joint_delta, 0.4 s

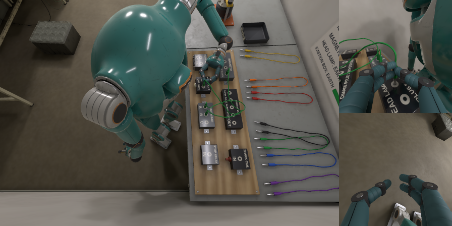R joints 22 -1 125 24 91 42 19, -128 -315 360, -67 7 -74, -38 82 43, 17, tips 0 -18 145, 12 16 146, -12 16 146. L joints -10 63 -12 125 138 -55 -16, 217 156 875, 0 -99 -13, -100 1 -4, 0, tips 0 5 142, 12 -7 146, -12 -9 146. Torso joints 452. Base. Camera 314 -302 1580, -22 29 -93, 87 50 -5

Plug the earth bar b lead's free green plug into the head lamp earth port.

R501501500500501501499501t500500500i500500501m500500501 L508493485494486504499500t500474482i500524486m500526485 B500500500
